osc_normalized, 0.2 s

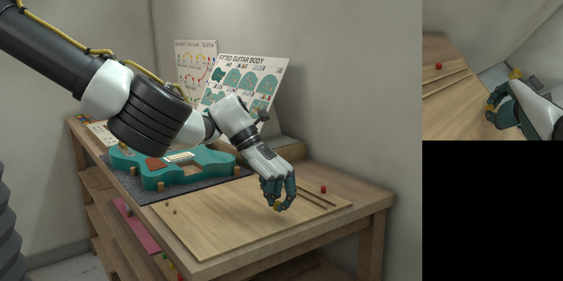R 231 -659 884, 1 -1 -100, -64 -77 0, 10, tips 15 35 124, 23 61 125, 6 59 125, -10 42 56, -22 41 51. Base. Camera -529 -570 1272, 95 6 -30, 4 -100 -7

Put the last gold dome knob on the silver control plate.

[0.000, 0.015, 0.012, -0.004, 0.000, 0.000, 1.00, 0.000, 0.000, 0.000, 0.000, 0.000, 0.000, 0.000, 0.000, 0.000, 0.000, 0.000, 0.000, 0.000, 0.000, 0.000, -0.008, -0.068, 0.036]
